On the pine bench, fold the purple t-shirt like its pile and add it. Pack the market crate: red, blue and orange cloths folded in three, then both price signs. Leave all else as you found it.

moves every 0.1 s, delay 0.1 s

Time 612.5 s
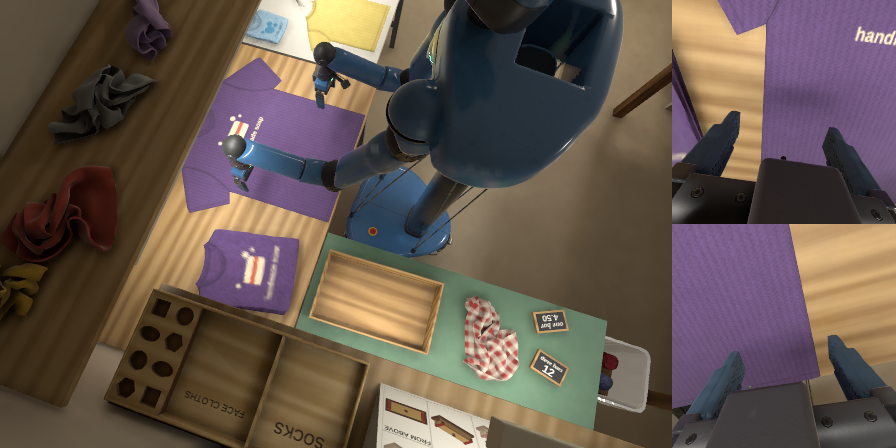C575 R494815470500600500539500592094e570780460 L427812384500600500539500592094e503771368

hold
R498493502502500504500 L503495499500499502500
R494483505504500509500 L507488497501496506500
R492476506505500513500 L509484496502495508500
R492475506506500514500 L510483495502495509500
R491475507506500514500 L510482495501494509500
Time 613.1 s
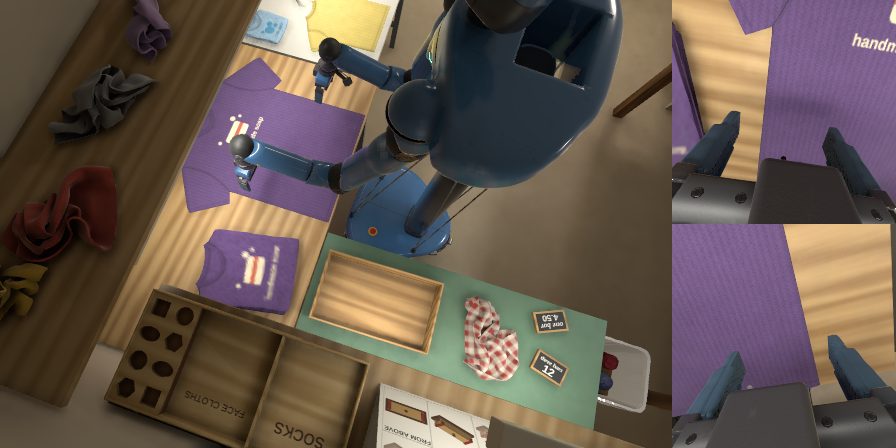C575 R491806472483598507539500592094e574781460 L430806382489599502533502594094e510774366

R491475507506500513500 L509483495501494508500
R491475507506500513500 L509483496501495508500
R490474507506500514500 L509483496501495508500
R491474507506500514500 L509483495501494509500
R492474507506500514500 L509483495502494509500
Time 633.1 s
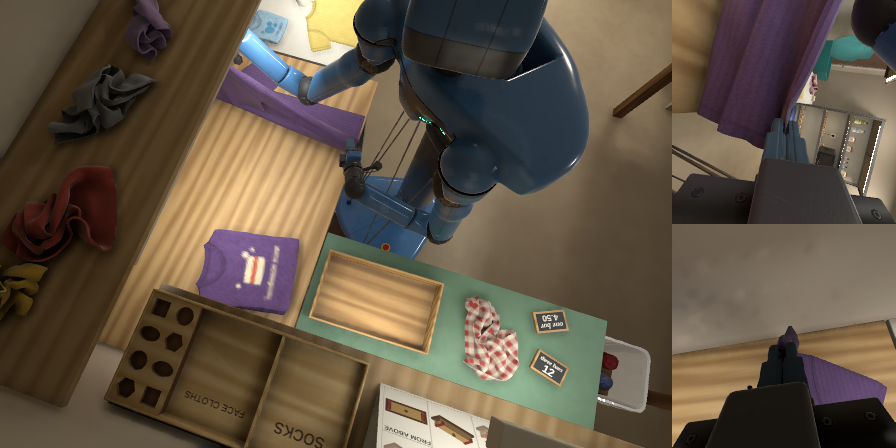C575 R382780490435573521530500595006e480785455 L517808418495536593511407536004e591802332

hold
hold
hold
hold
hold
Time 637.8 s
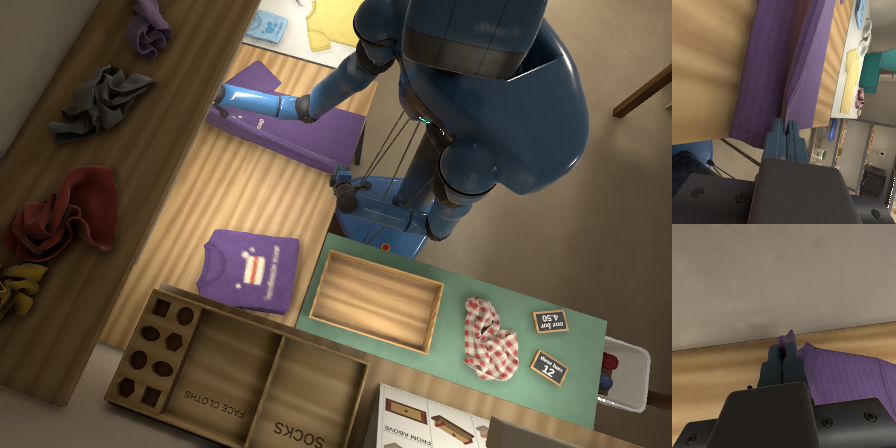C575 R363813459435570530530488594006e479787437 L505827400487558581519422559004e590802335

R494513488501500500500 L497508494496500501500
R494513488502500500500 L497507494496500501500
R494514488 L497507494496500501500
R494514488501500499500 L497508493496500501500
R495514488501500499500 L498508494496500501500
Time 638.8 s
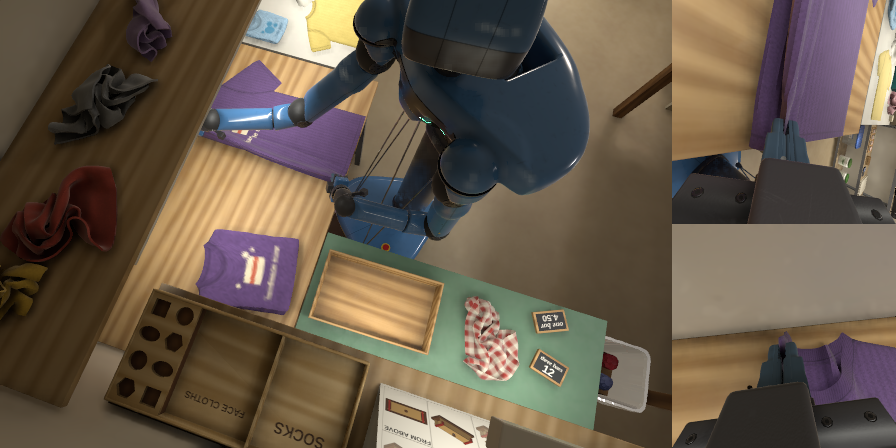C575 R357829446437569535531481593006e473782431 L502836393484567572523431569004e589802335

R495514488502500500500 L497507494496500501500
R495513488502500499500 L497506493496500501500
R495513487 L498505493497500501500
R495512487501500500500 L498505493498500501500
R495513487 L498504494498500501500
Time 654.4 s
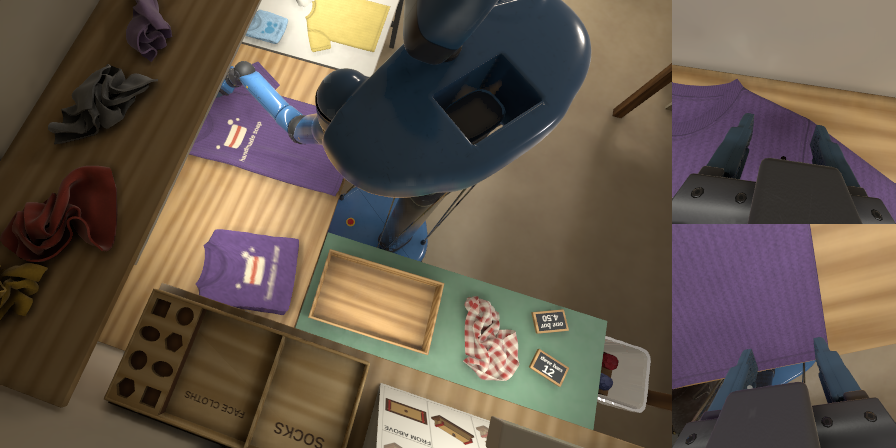C575 R516828450490599504534500594065e595798438 L380828488434572523534500594065e473782416

R502517483499496497500 L483517499501497501500
R501522487 L488520502
R500528490 L491524503
R499531491499500500500 L494525503
R500521495 L497516502
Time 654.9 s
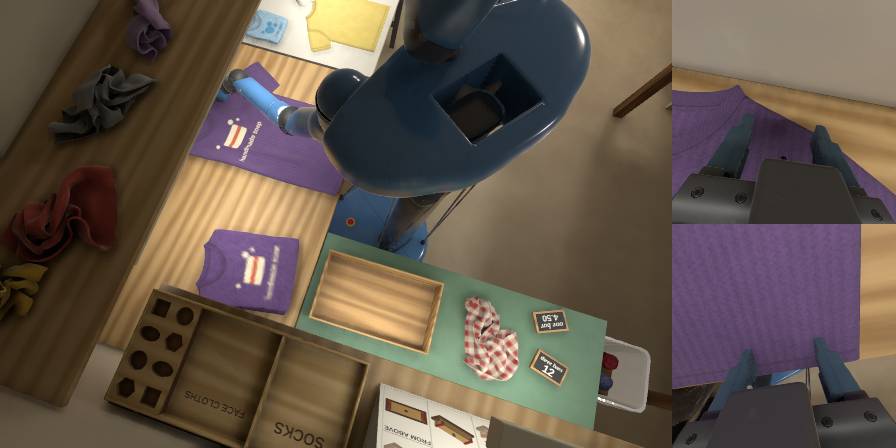C575 R516842443493600502531500595065e598798438 L373840488433571522531500595065e466774421

R500508498 L499505501
hold
hold
hold
hold
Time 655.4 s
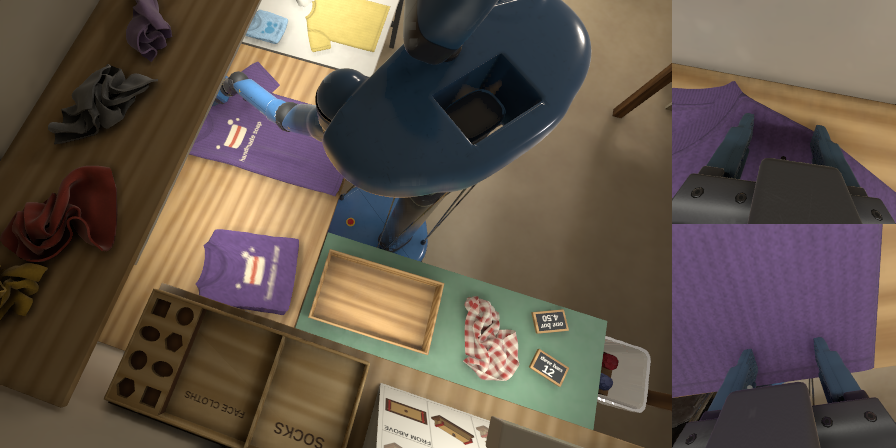C575 R516844442493600502531500595065e599798438 L373842489433571522531500595065e465773422

hold
L501500501
L501499501
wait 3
R501500500 L501501500
R501502500 L502502499
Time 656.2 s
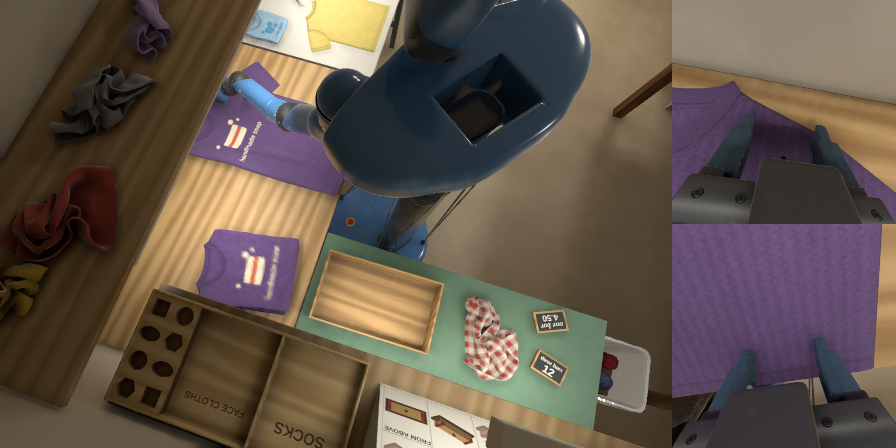C575 R516844442493600502531500595065e599798438 L373841489433571522531500595065e465773422

R501503500 L502502499
R502504499 L501502500
R502504499
R501504500 L500501500500499500500
R502504500
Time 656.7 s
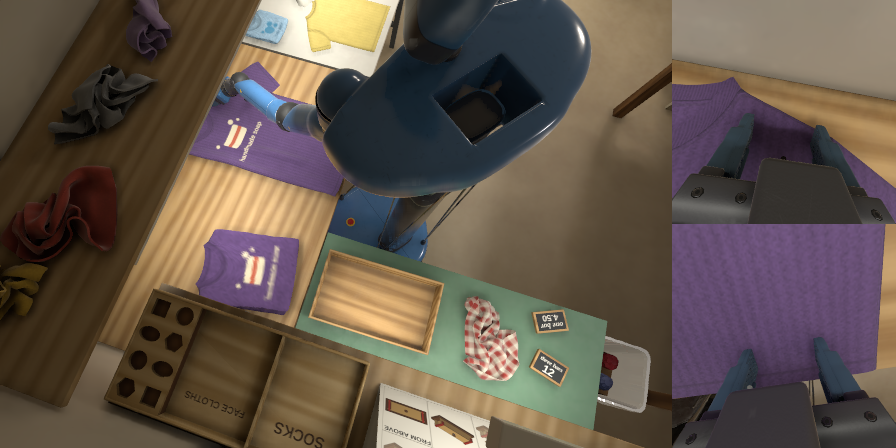C575 R516845442493600502531500595065e600798438 L374843489433571522531500595065e465773422

L499502500
L499502500
hold
hold
R501504500500500499494 L500501500500500500494
L500502500
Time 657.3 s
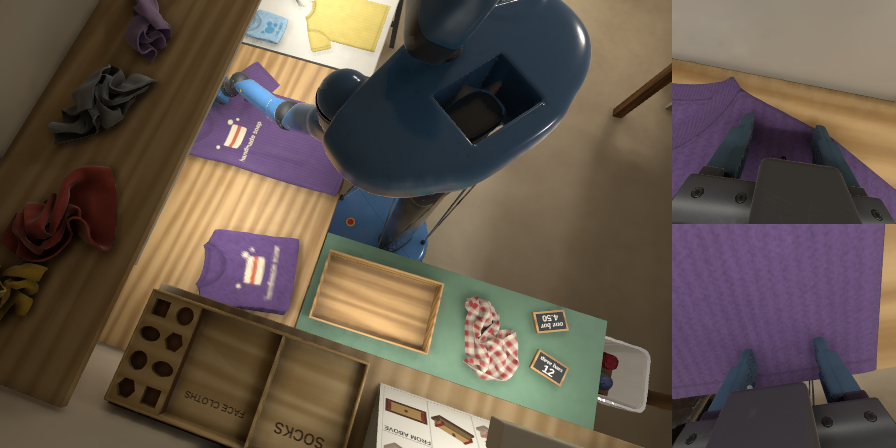C575 R517845442493600502531500595065e600798438 L373843489433571522531500595065e465773423

R501503500 L499503500
hold
R501503500500500500497
L499504500500500500497
hold
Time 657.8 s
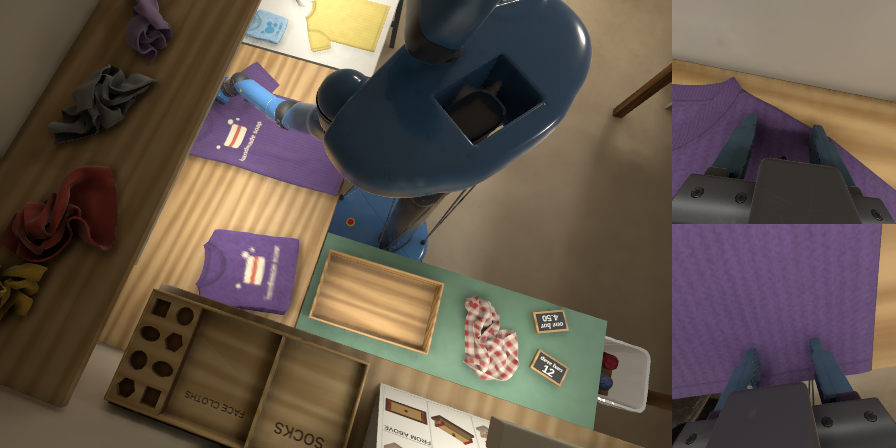C575 R517845442493600502531500595056e600798438 L373843489432570522531500595057e464772423

hold
R501504500500500499496 L500504500500500499496
R500504499 L500503499
R500503498500500500493 L499504497500500499493
R500503498 L499504497
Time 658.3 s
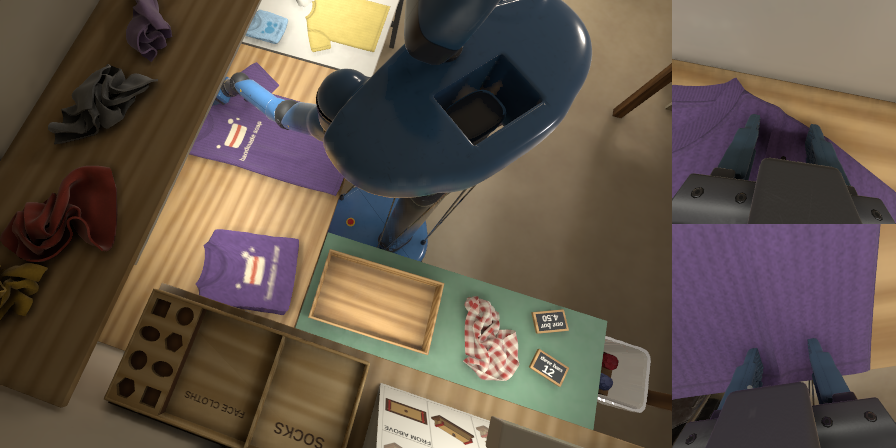C575 R517845442493600502531500595046e600798438 L373843489432570522531500595047e465772423

R499503498500500499494 L499504497500500499494
R499503497 L499504496
R499504497500500500493 L499504496499500500493
R499503497 L498504496
R500503498500500500494 L499504496500500499494
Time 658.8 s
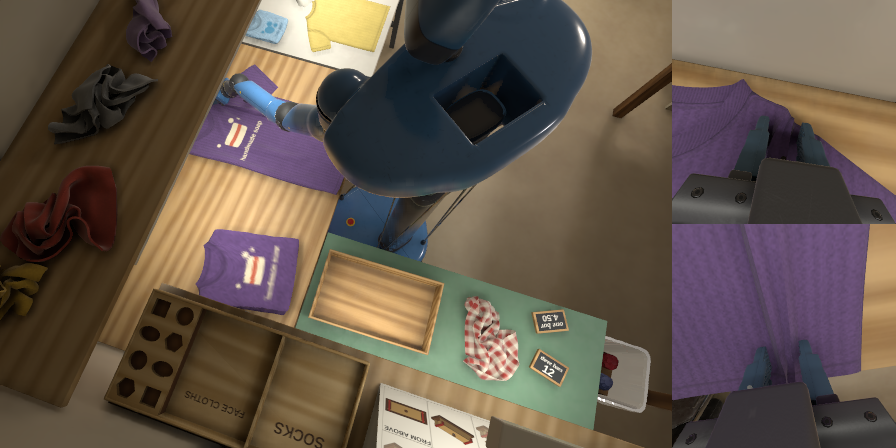C575 R516845440493600503531500595033e599798438 L373843487432570522531500595033e465773422

R499503497 L499504496500500499500
R499503497500500499493 L499504496500500500493
R499503497 L498504496
R499503497500500500493 L498504496499500499494
R499503497 L498504496
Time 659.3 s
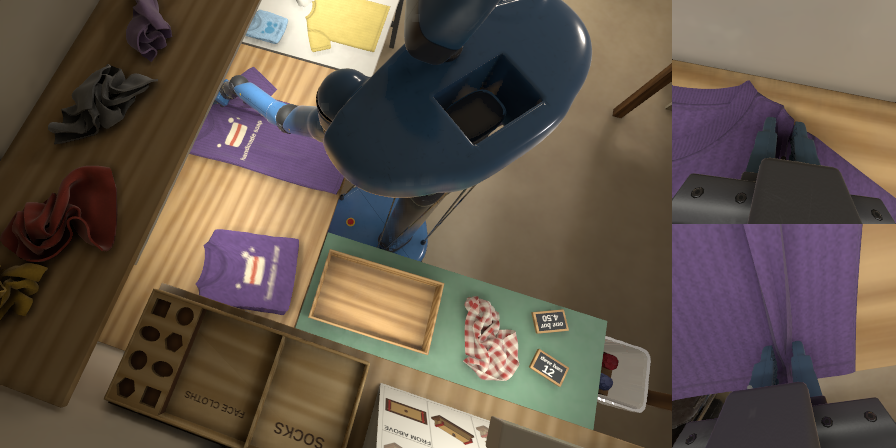C575 R516845439493600503531500595014e599798438 L372843486432570522531500595015e465774421

R499503498499499500495 L499504496500500499495
R499504497 L499504495
L499504495499500500495
R500503497 L498505496
R499504496 L498505496
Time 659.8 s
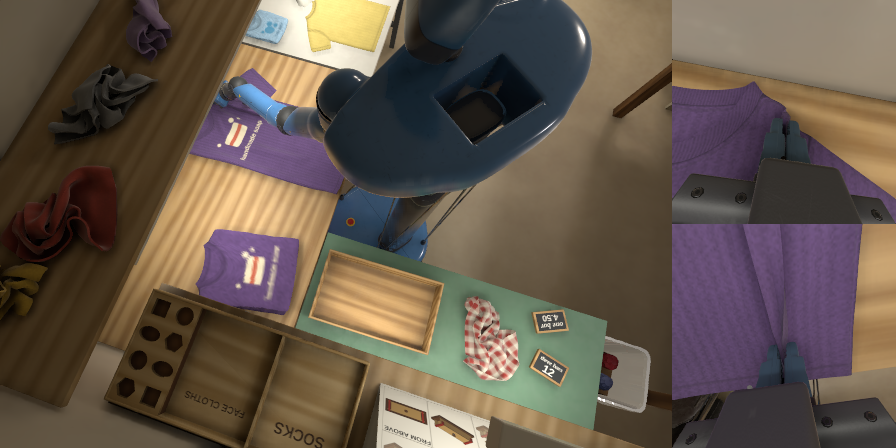C575 R515845438493600502531500595008e598798438 L372843485432570522531500595004e465775419

R499504497 L498504495
R499503497 L498504495
hold
R500504498 L499505498
R500504499
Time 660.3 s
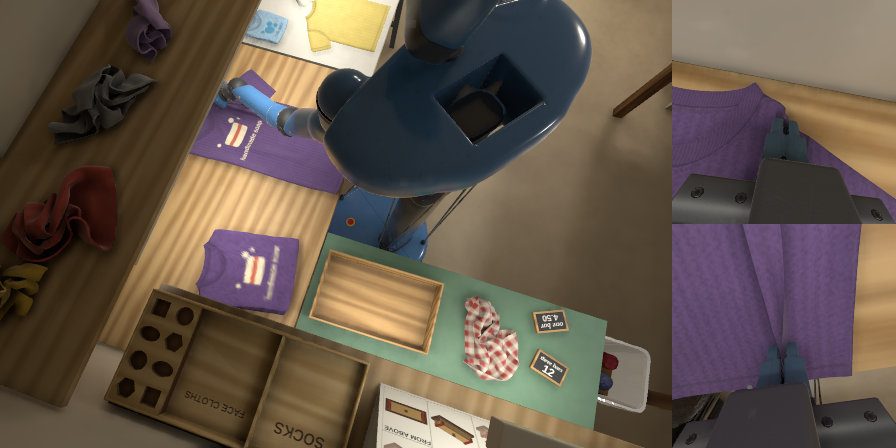C575 R515845437493600502530500595008e598798438 L371843483432570522531500595004e466776419

hold
hold
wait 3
R499500497494501501500 L498500494
R498497494488501503500 L497496490
R497494492485500505500 L496491489
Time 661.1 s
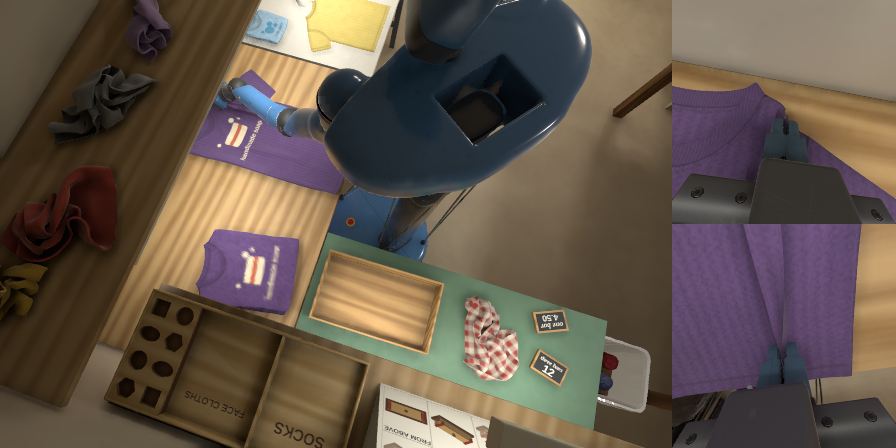C575 R515845436492600496531506595008e599798438 L371843482433571522531500595004e467778417

R498492492485500505500 L496487489500499500500
R498490491486500505500 L496486488
R498490491486500505500 L497486488
R498490491486500504495 L496485487
R497489490487500504500 L495485485
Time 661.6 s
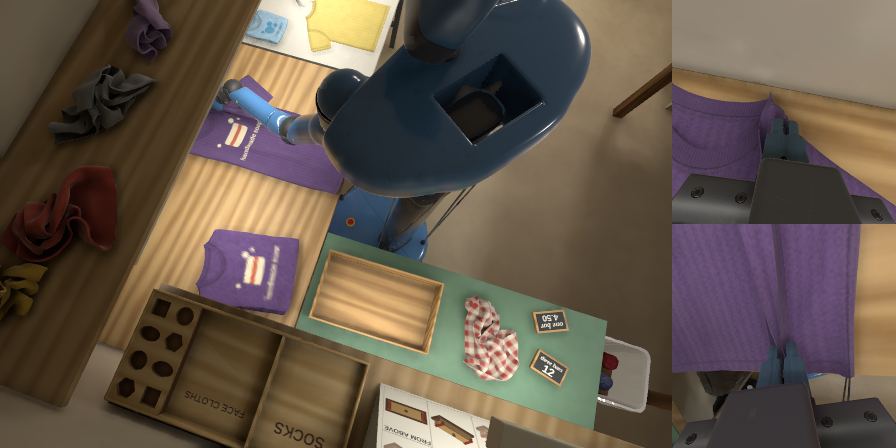C575 R514840431483594470529534589007e602798437 L369836476433571521531500595004e469781411

R497488489487500504500 L495483484
R497488488487500504500 L496483484
R497487488487500504500 L496482483
R497487488488500504500 L496482483
R497488488489500504500 L495483483
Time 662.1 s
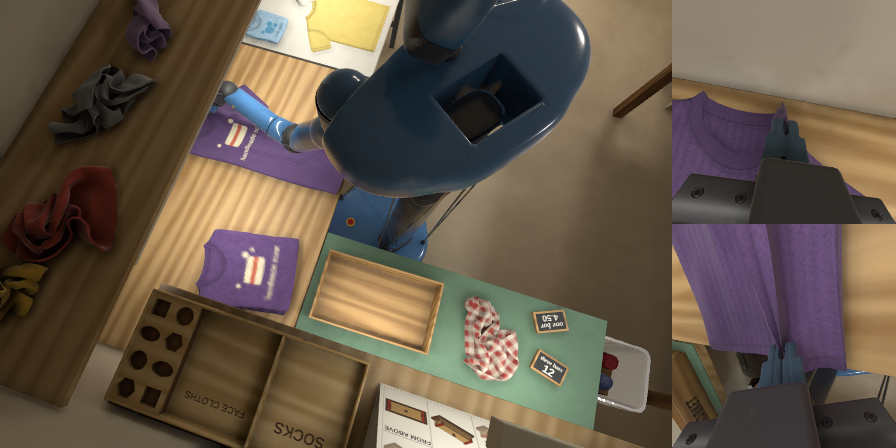C575 R512833425476582448526557578005e602798437 L367827467433571521531500595004e471785406

R498488488489500504500 L495483484
R498488488490500503500 L496483484
R498488488490500503500 L496483483
R498488488490500503500 L496483483
R498489488490500503500 L496483484
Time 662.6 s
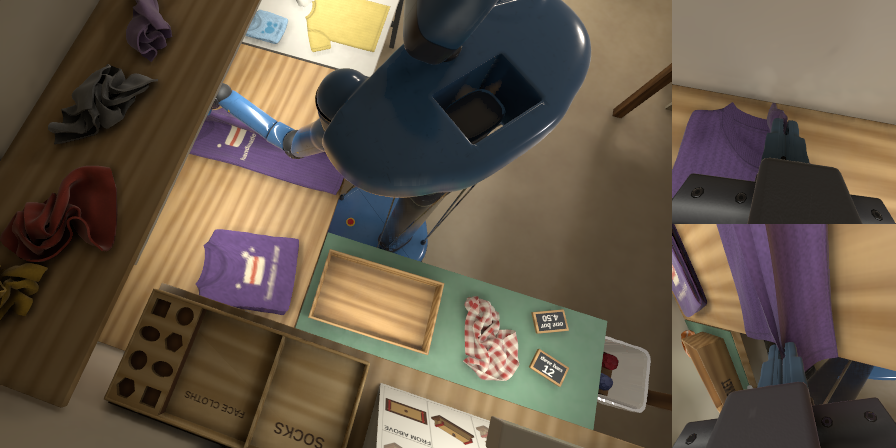C575 R510827418471569433522572565005e604798436 L364817457433571521530500595004e471786402

R498488488490500503500 L497483484
R498487488490500503500 L497483483
R498487488491500503500 L497483483
R498488488491500503500 L497483483
R498487488492500503500 L497483484
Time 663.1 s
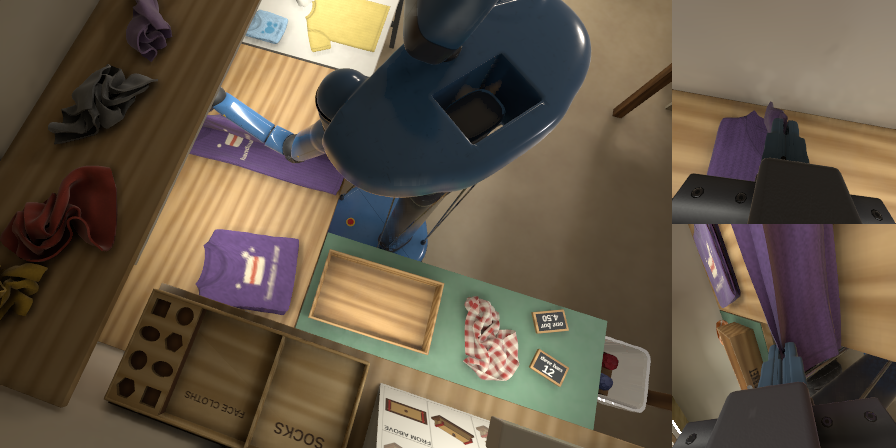C575 R509820412468555423518584552005e605798436 L363808448433571521530500595004e470787399

R499487489493500503500 L497482484
R499487489494500502500 L497482485
R499487489494500502500 L498482485
R499487489494500502500 L498482484
R499487489494500502500 L498482484
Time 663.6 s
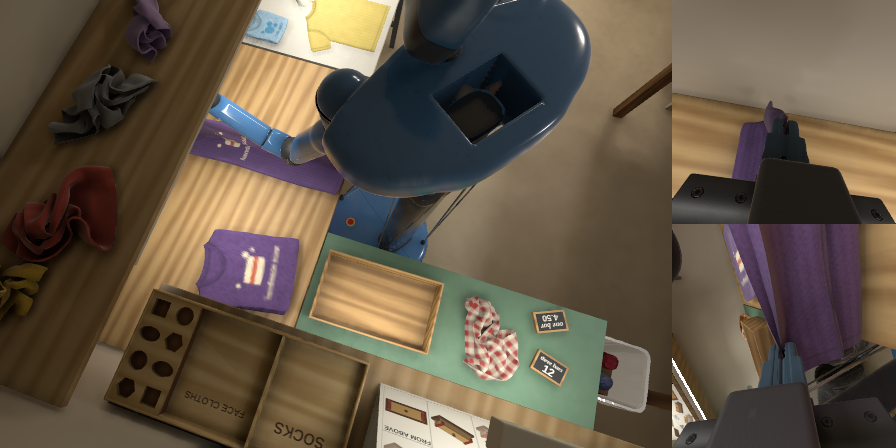C575 R508813406465543417514590541005e606798436 L361798440433571521530500595004e468786396

R499487489495500502500 L498482484
R499487489495500502500 L498481485
R499486489494500502500 L498481485
R500486489494500501500 L498482484
R500486490495500501500 L498482484
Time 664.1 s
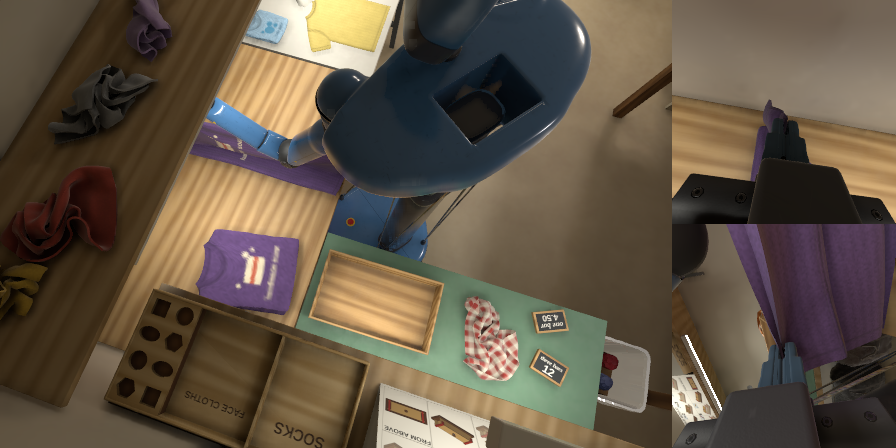C575 R507806400464534413511594532005e606798436 L360788431433571522530500595004e465785394

R500486490495500502500 L499481485
R500486489494500502500 L499481485
R500487490495500502500 L499482486
R500491494497500501500 L500489492
L500496497
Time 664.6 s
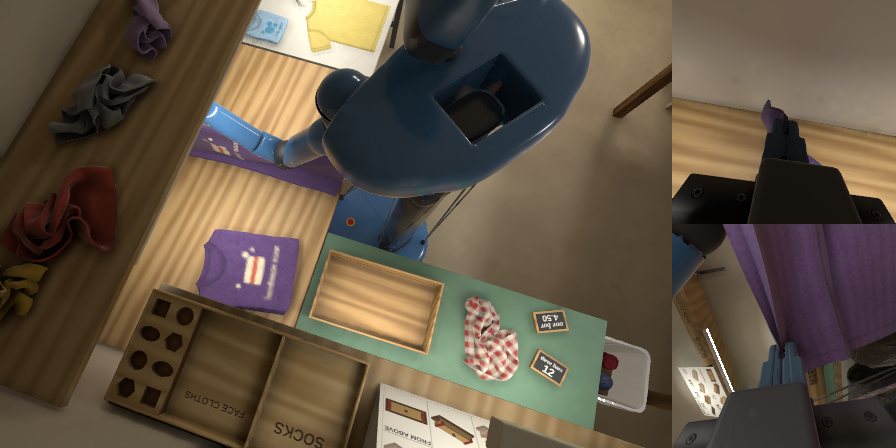C575 R507798394463525411508597524005e607798437 L360778423432571521530500595004e461783392

hold
R500500500
hold
hold
hold
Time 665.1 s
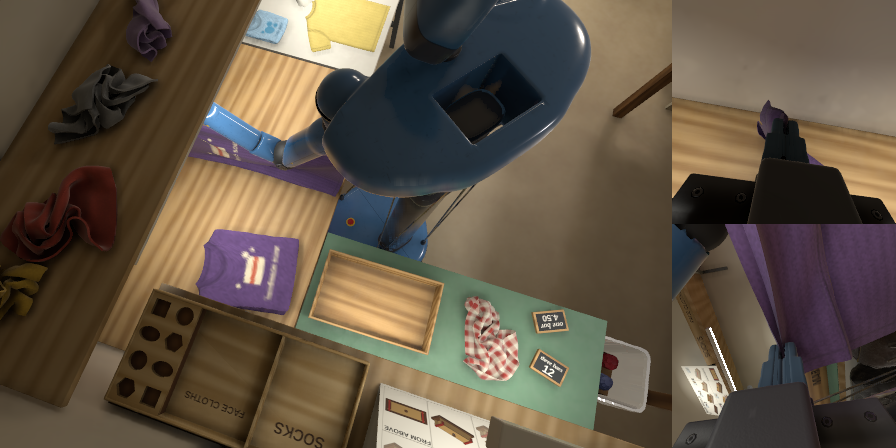C575 R507798394463525410508597523005e607798437 L360778423433571521530500595004e461783392

hold
hold
hold
hold
hold
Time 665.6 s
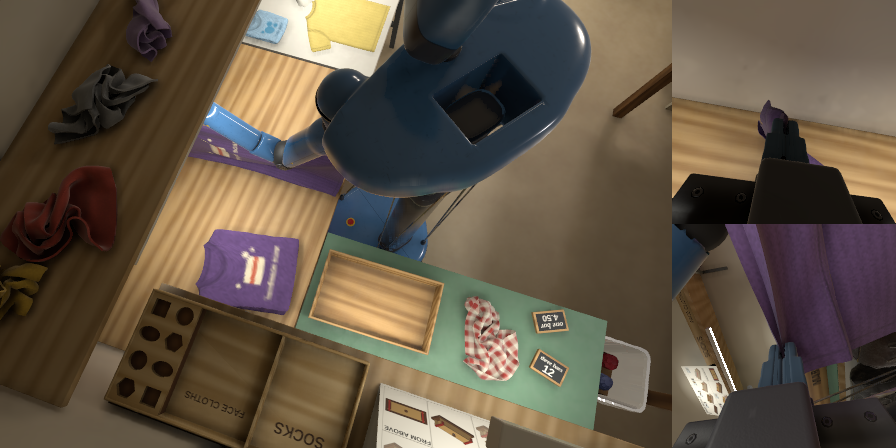C575 R507798394463525410508597523005e607798437 L360778423433571521530500595004e461783392

hold
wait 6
R502503506 L502503507
R504505512500499500500 L504507514
R504506514501499500500 L504509517
R504506513 L504508517
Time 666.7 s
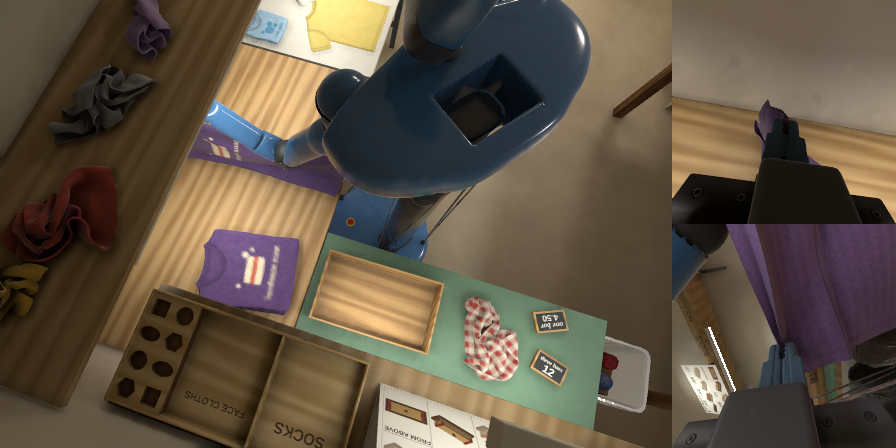C575 R508800398464525410508597524005e607798436 L361781428433571521530500595004e463784394

R503507512501500500500 L504509516
R503508511502499500500 L504510516501501501500
R503508511502499500500 L503510514500501501500
R502508511502500499500 L502511513
R502509510503500499500 L502512514499500500500
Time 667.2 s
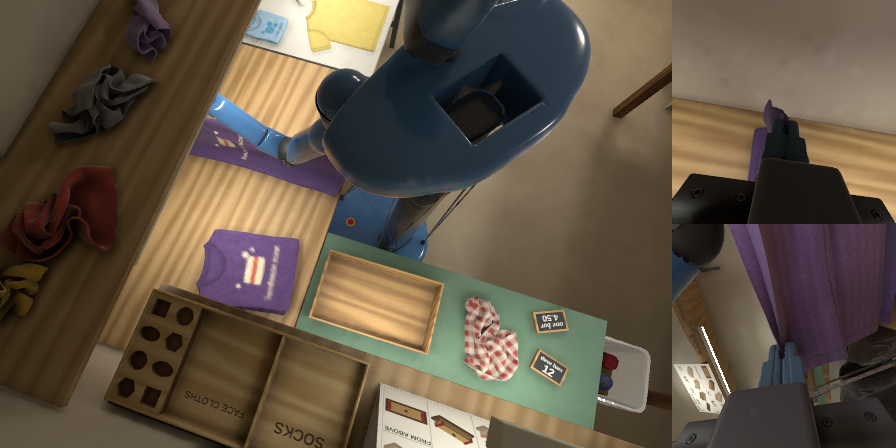C575 R510805405464529411509596527005e607798435 L363787436432570522531501595004e466785396

R501509509503500499500 L502512514
R501509509503500499500 L502512513499500501500
R502510509504500499500 L502513512
R501510509504500499500 L502513512499500500500
R501510508503500499500 L502513512499500500500
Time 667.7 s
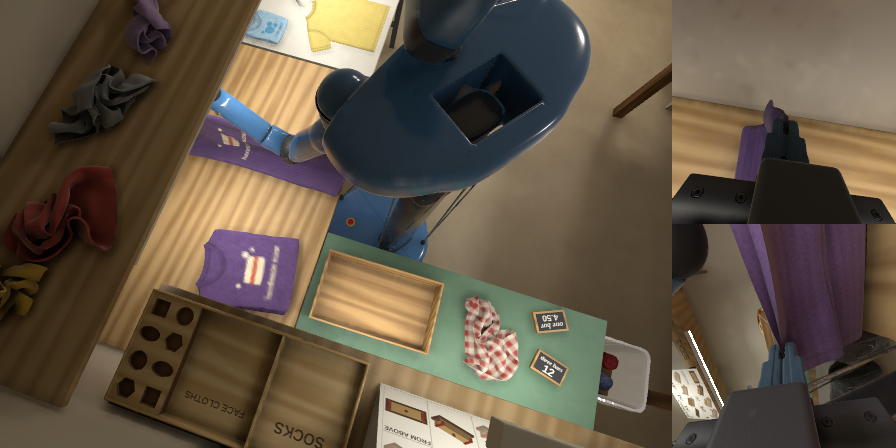C575 R510810410465535413510594534005e606798435 L364794443432570520531502595004e468786398

R501510508503500499500 L501514512
R501510508503500499500 L501515512499500501500
R501510508503500499500 L502514512
R501510508503500499500 L502513513499500500500
R501510509503500499500 L502513512499500500500
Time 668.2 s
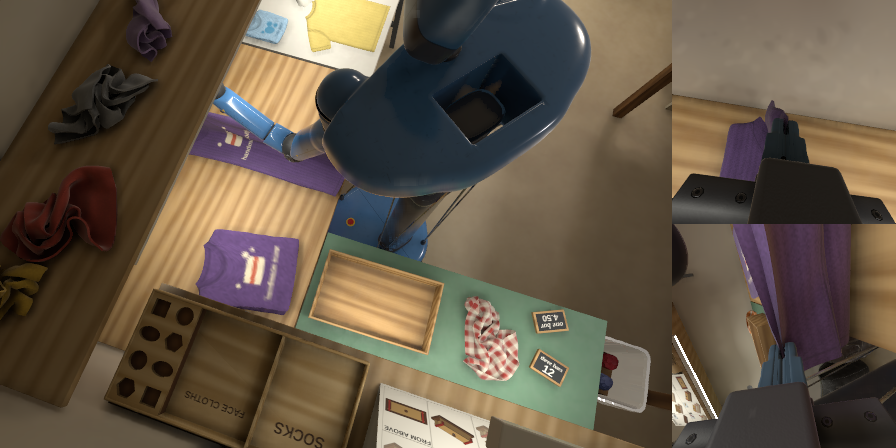C575 R511816414465541415512591539005e605798435 L364802450431570519531504595004e470786401

R501510509504500498500 L502513512499500501500
R502510509504500499500 L502513513499501501500
R502509508504500499500 L502513513499500500500
R502510508504500499500 L503513513499500500500
R501510509503500499500 L503513513499500501500
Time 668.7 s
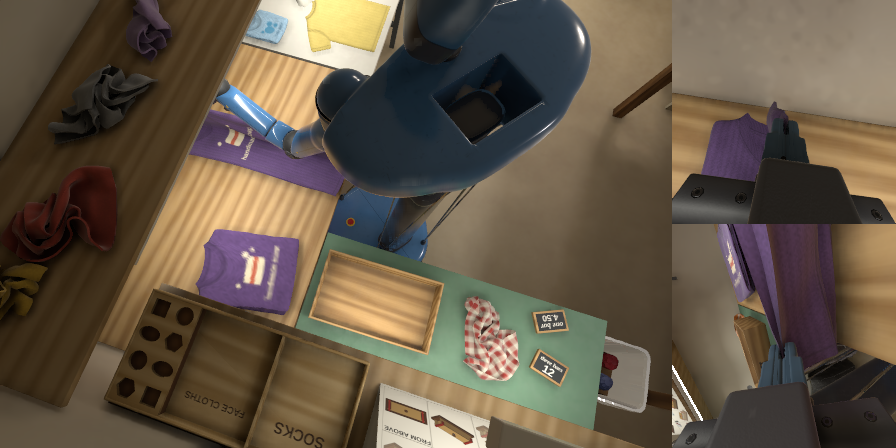C575 R511821419466547418514588545005e604798435 L365810457431570518531506595004e471786403

R502509509503500499500 L502513512499500501500
R502509509504500498500 L503513513499500500500
R502509509504500498500 L503513512499500500500
R502510509504500499500 L503513512
R502510508504500499500 L503513513499501501500
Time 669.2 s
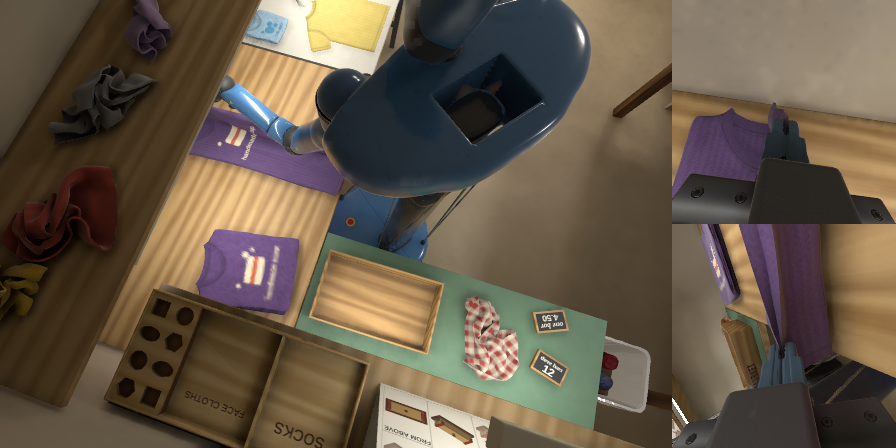C575 R512827424467553422516585551005e603798435 L367817464431570516531508595004e471785407

R502509508504500499500 L503512513
R502509509503500499500 L503512513499500500500
R502509509503500499500 L503513512498500500500
R502509509504500499500 L503513512
R502510509505500498500 L503513513499500501500
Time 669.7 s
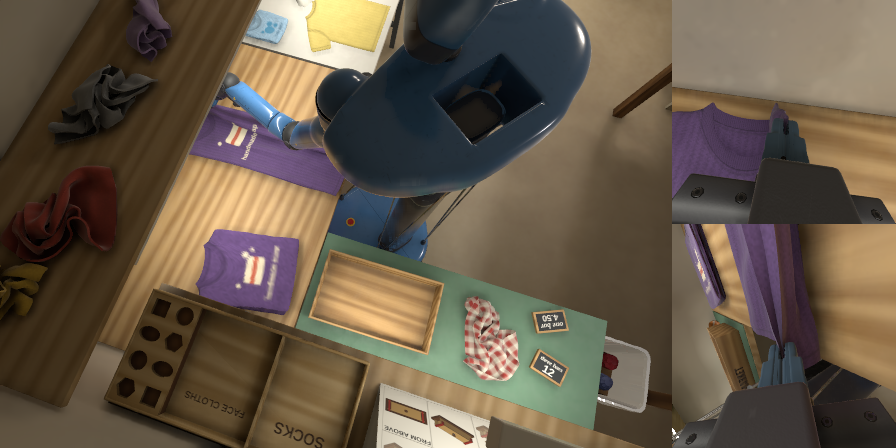C575 R513832429468558425517581556005e602798436 L368825471430570515531511594004e470783411

R502510508505500498500 L503513513
R502509508505500499500 L504513512499500500500
R502509509505500499500 L504513512
R502509509504500498500 L503512513499500500500
R502508509504500498500 L503512513498500501500
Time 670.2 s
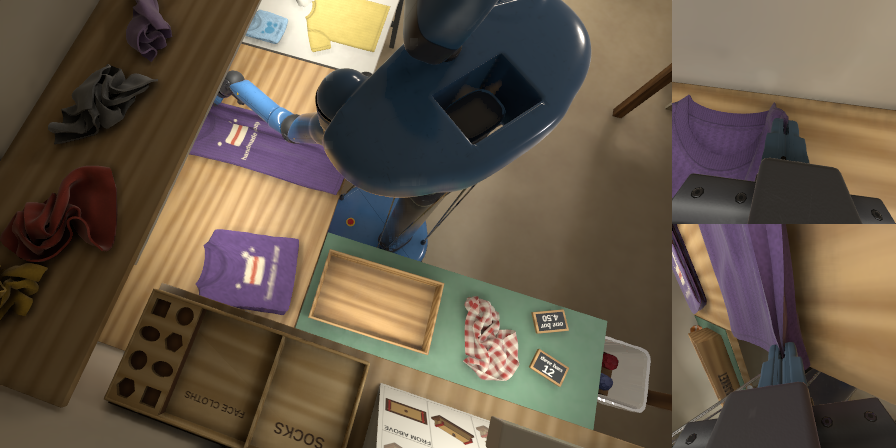C575 R514837434470565430520576562005e602798436 L370832478430570514531512594004e469779416

R503507508505500499500 L504512513
R503507508505500499500 L505513512
R503506509505500498500 L504512513499500500500
R503505509505500498500 L504512513
R503504509505500498500 L504511513499500500500
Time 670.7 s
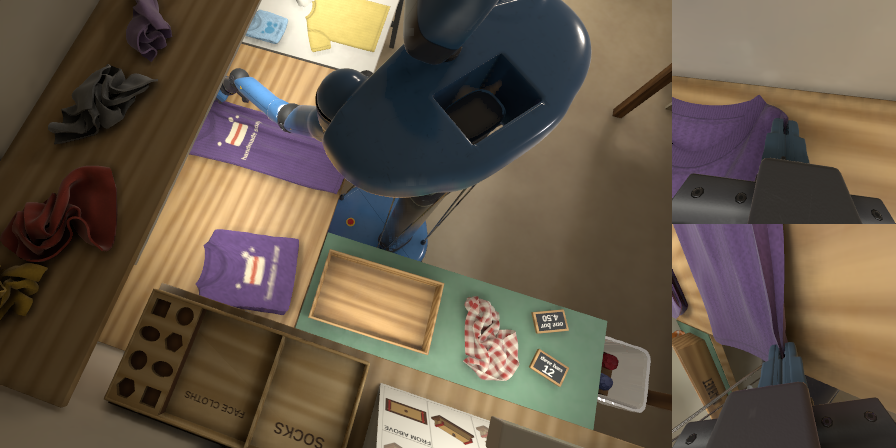C575 R516841439472572436522569569005e601798436 L372839485429569512530515594004e466773423

L503507508
R500501502
R500500500
hold
hold
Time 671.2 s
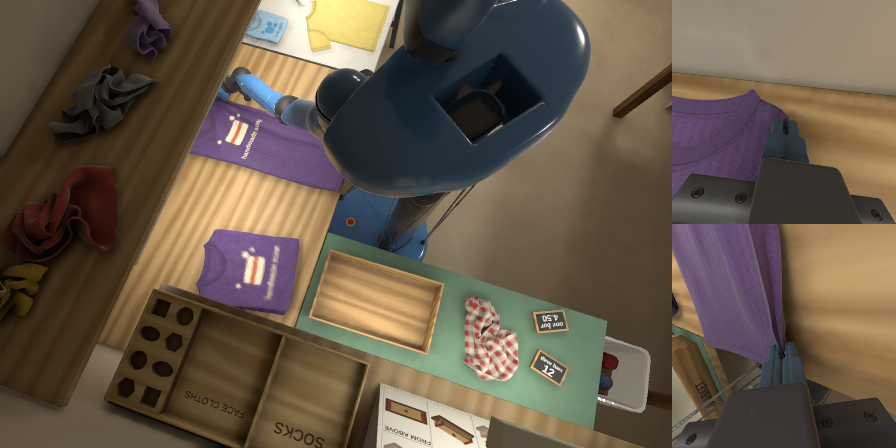C575 R516841440473574438522567570005e601798436 L373841487429570512530515594004e465770426

hold
hold
L501500504
R500500500500500500522 L503500507500500500523
L502499506
hold
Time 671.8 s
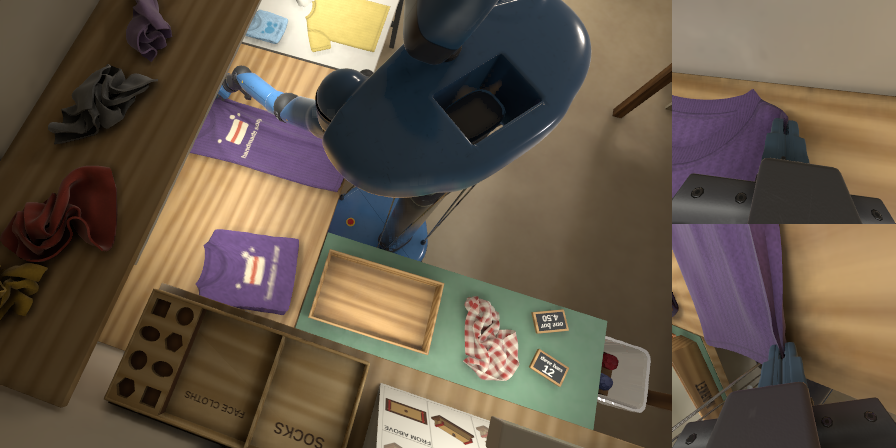C575 R516842440473573438522568570014e601798436 L373841489429570512530515594004e464768428

hold
hold
hold
hold
hold
R504493510500500500503 L507494506500500500503
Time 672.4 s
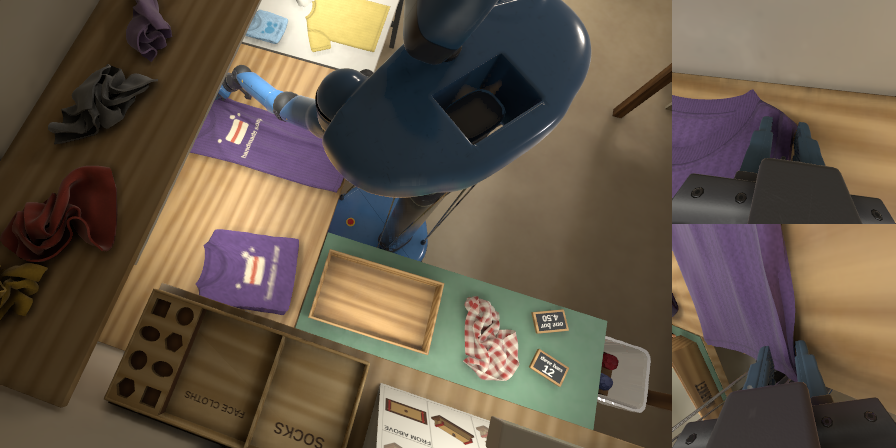C575 R516842440473574438522567570027e601798436 L373841489429570512530515594027e464768428

R508486520501500500507 L514488511500500500507
R507484520 L517486509
R504485515502500500513 L515485502500500499512
R500486513505501500500 L514486497501500497500
R498486512507501499508 L514485495502500496508
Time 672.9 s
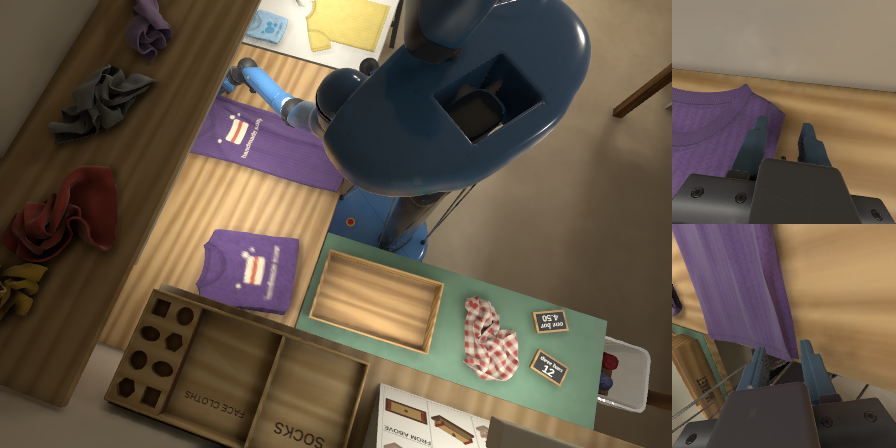C575 R518834450472576441523565573040e599798437 L381833492431571512531514594039e471775424

R496486511508501499500 L515485493502500496500
R495487510508501499506 L516484493502500496505
R494487511507501500500 L517484492502500496500
R493486511507501500505 L518483492502499496506
R491486511508501499500 L518483491502499496500
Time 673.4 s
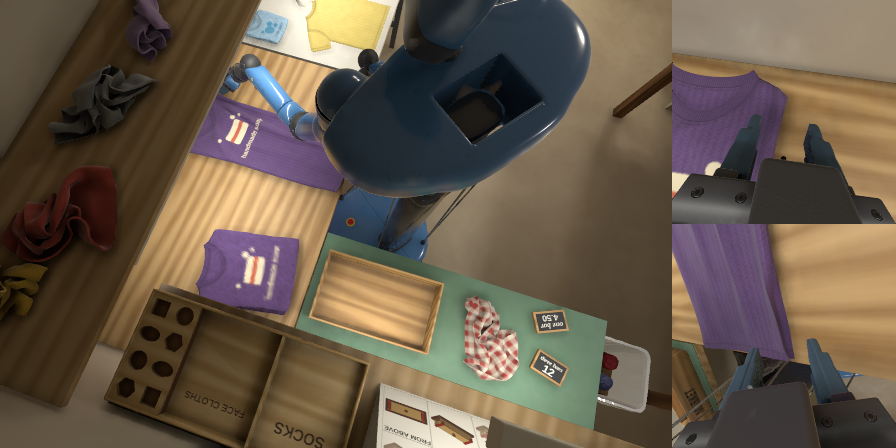C575 R515826456472584453525553581056e596798440 L391825488437576515531508595056e478783417

R489487511508501499505 L519483490502500496505
R487487510507501500500 L520483488502500496500
R486488509507501500505 L521482487502499496505
R485488510508502499500 L522481486501499496500
R485488510507502499500 L521482487501500496500
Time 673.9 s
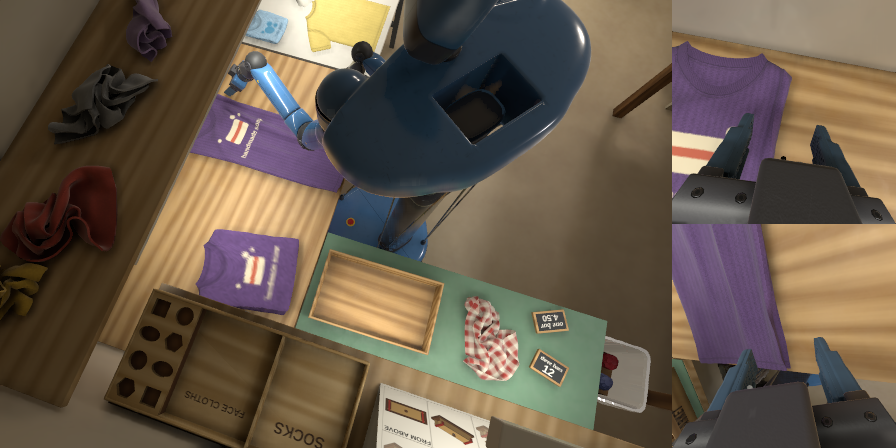C575 R508820462472590467528540587066e588797444 L402815482442580518531502595066e484788410

R490492506504501500500 L513489491
hold
hold
L500500501500499500500
hold
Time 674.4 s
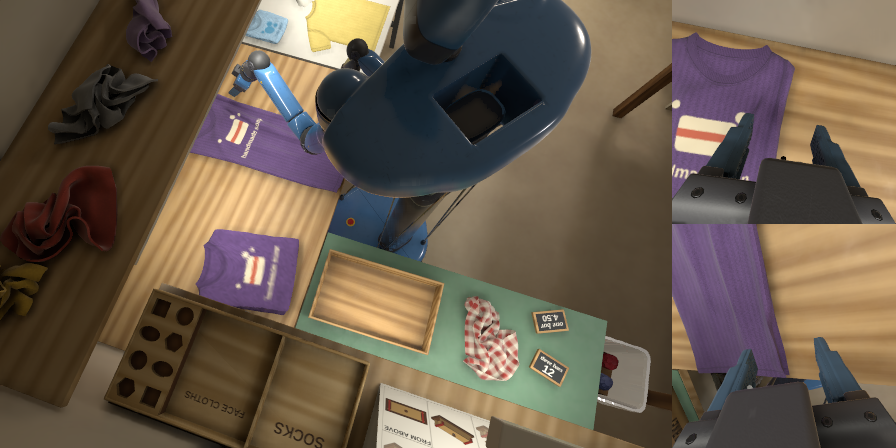C575 R506818463472591470529537588066e586797445 L406812480444581518531500595066e485789409

hold
R487506503503493500500 L500504488495506499500
R474511507505487501503 L500508475491511498503
R469512508506486501500 L499509471490513497500
R470512507506486501500 L500509472489513497500
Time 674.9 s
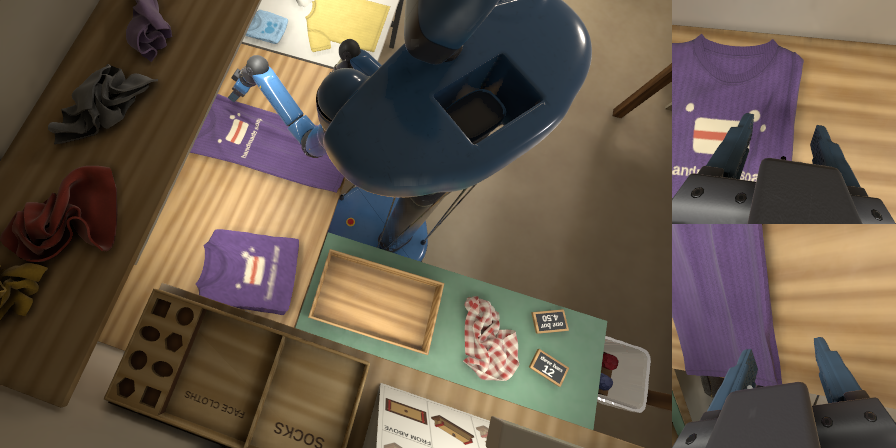C575 R497822465476593472515532594066e578795448 L406815471449584517544509589066e486791404

R471510507506486501500 L501508472489513497500
R473509506506486501504 L503508473489512497500
R473508505506486501500 L504507474489512497500
R474506503506486501500 L505507474489513497500
R474505503506485501500 L505507474490514497500
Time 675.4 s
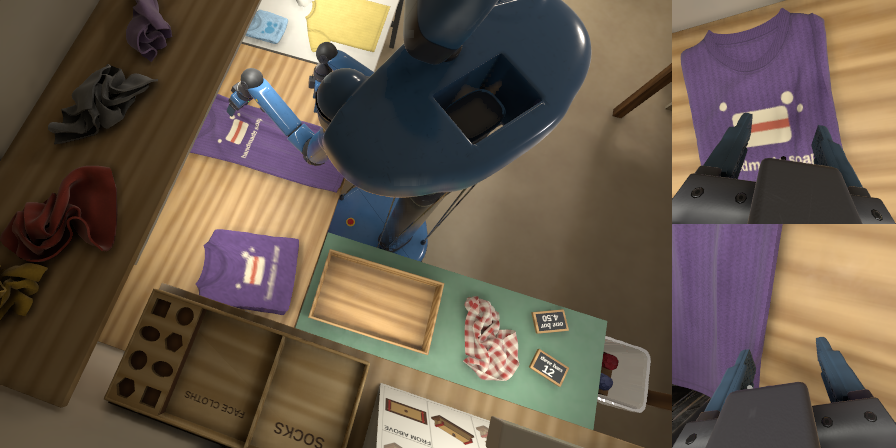C575 R481827468482595476488522597070e564790452 L407819457457590510565523572069e487793398

R475505502506484501500 L505506474491514497503
R476504501505484501500 L507506475492514496500
R476503500505485500503 L508506476493514496500
R476502499506485500500 L509506476493515496500
R477502498506484500500 L509505476493515496500
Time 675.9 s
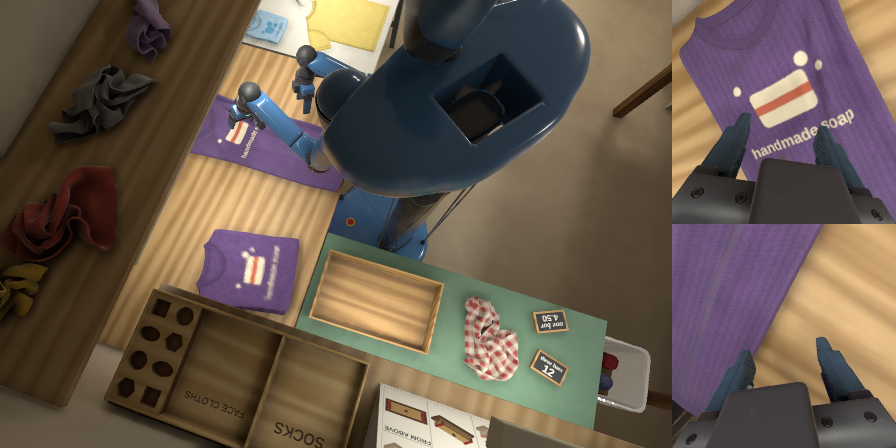C575 R468829469488598482459512590073e550782454 L411822443466594508584527547072e491795392

R478502497505484500500 L510505476493515496500
R479501497505484501500 L510504477493515496500
R481500496505484500500 L511504479493515496500
R483500496505484500500 L511502480494514496503
R484499495505484500500 L512502481496514496500
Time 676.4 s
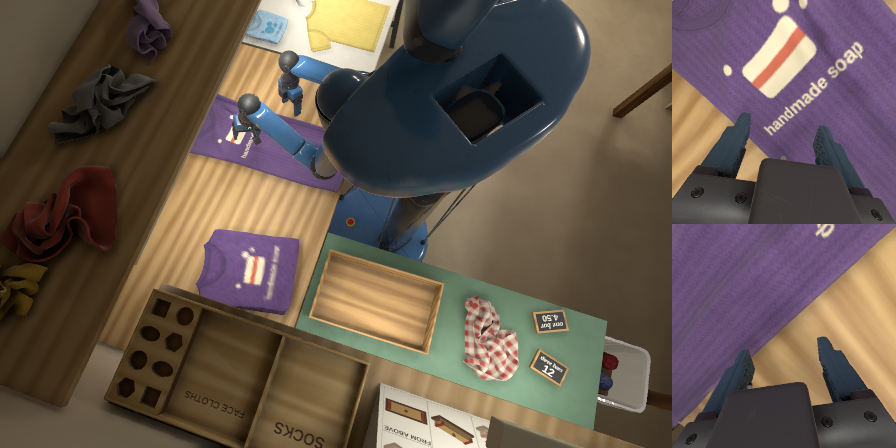C575 R456830467493599488433504574073e538773454 L417825431475597505595524518072e494796387

R485498494505484499503 L512502481497515496500
R485496494505484499500 L512502481497515495500
R486496494504484499500 L512502481496515495500
R486496493504484499500 L513502483497515496500
R487495493504483499500 L514502483497515496500
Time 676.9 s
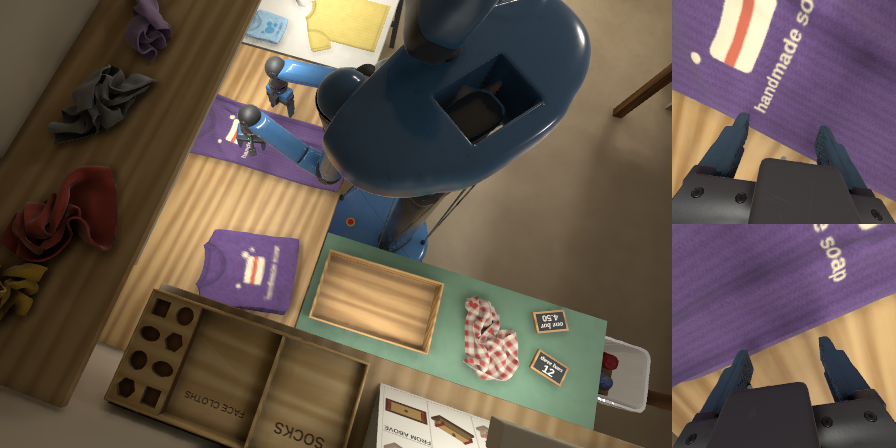C575 R448829463498600495413501550076e528762451 L424826420484599505598516488075e499797383

R489494492504483499500 L514501483497515496500
R490493492504485499500 L513500485497514496500
R494495495503491500500 L508500491498508497500
R498498499
L500500500
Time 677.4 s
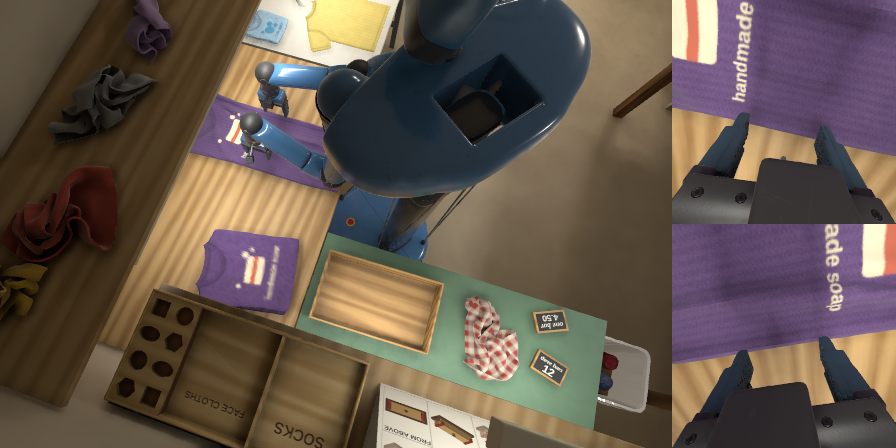C575 R444826460500600500405500530076e523756449 L429826414490599504595510469075e502798381

hold
hold
hold
hold
hold
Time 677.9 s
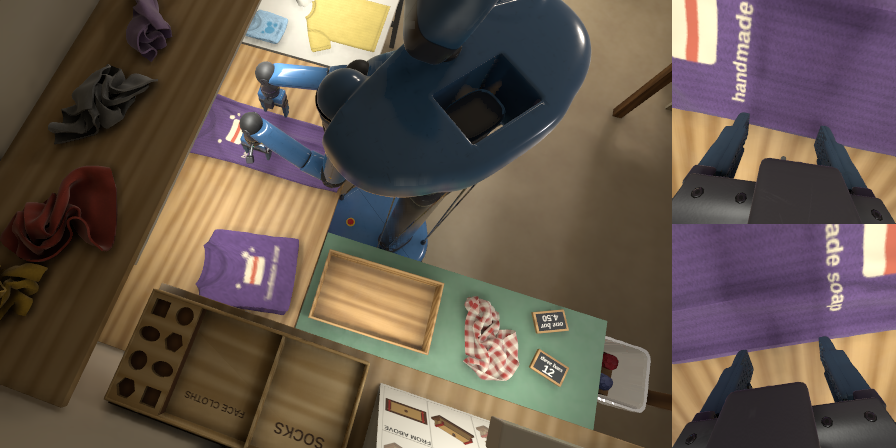C575 R444826460500600500405500530076e523756449 L429826414490599504595510470075e502798381

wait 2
R501500501 L500499501
R501500502 L500499502500501500500 B500500502
R502500503500501500500 L501500503 B500500504
R502499504 L501500504500501500500 B500500505
R503499505500501500500 L501500505 B500499505
